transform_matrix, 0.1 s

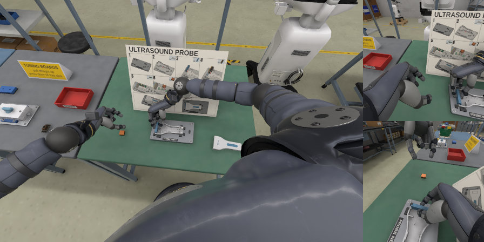R 443 -80 32, -46 32 -83, 59 80 -2, 0, tips 15 36 124, 16 58 126, 7 45 63, -10 43 56, -22 42 51. L 485 43 125, -7 -58 -82, -99 11 0, 24, tips 15 -20 125, 15 -74 125, 6 -43 74, -10 -40 66, -22 -39 60. Base. Head -28 61. Camera 108 -31 665, 42 -23 -88, -47 -88 0
right matrix: -0.659 0.594 -0.461 0.443 0.500 0.804 0.322 -0.080 0.562 -0.018 -0.827 0.032; gripper: 0.000; thumb: 0.015 0.036 0.124; index: 0.016 0.058 0.126; middle: 0.007 0.045 0.063; ring: -0.010 0.043 0.056; little: -0.022 0.042 0.051
left matrix: -0.091 -0.994 -0.067 0.485 -0.810 0.112 -0.575 0.043 0.579 0.002 -0.815 0.125; gripper: 0.024; thumb: 0.015 -0.020 0.125; index: 0.015 -0.074 0.125; middle: 0.006 -0.043 0.074; ring: -0.010 -0.040 0.066; little: -0.022 -0.039 0.060
base: 0.000 0.000 0.000
head: -0.491 1.068

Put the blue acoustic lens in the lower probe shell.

right matrix: -0.659 0.594 -0.461 0.443 0.500 0.804 0.322 -0.080 0.562 -0.019 -0.827 0.032; gripper: 0.003; thumb: 0.015 0.034 0.124; index: 0.016 0.060 0.125; little: -0.021 0.041 0.051
left index: 0.015 -0.075 0.125; middle: 0.006 -0.043 0.075; ring: -0.010 -0.040 0.067; little: -0.021 -0.039 0.060
